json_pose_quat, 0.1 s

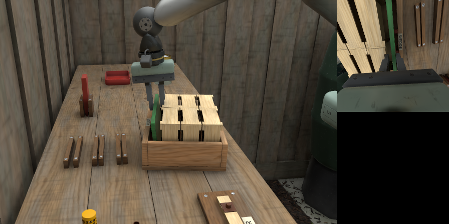R 673 -23 113, -10 2 -99, 98 -17 -10, 19. Camera 780 827 437, -15 -92 -37, -99 16 1
{"arm": {"position": [0.673, -0.023, 0.113], "rotation": [0.038, -0.764, -0.644, 0.033], "gripper": 0.019}}

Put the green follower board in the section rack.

{"arm": {"position": [0.674, -0.023, 0.113], "rotation": [0.039, -0.763, -0.644, 0.033], "gripper": 0.024}}
